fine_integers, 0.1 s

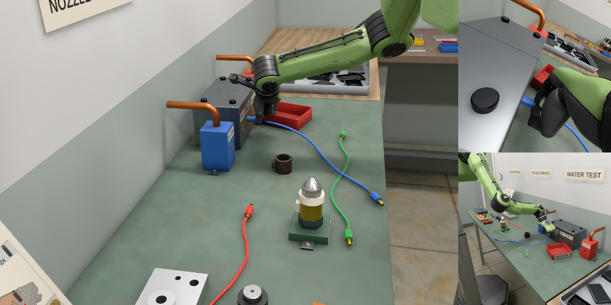R 346 -557 903, 17 -9 -98, -29 -95 4, 0, tips 17 37 106, 19 55 109, 6 45 63, -10 43 56. Base. Camera 390 636 1417, 3 -89 -45, -100 -1 -5
34623,-55730,90280,30300,-4512,2834,0,1669,3725,10559,1854,5520,10858,648,4481,6297,-992,4315,5581,0,0,0

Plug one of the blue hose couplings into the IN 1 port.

34667,-55691,90263,30305,-4518,2840,442,1769,3018,10659,1805,6326,10705,648,4382,7173,-992,4009,6300,-9,0,-4
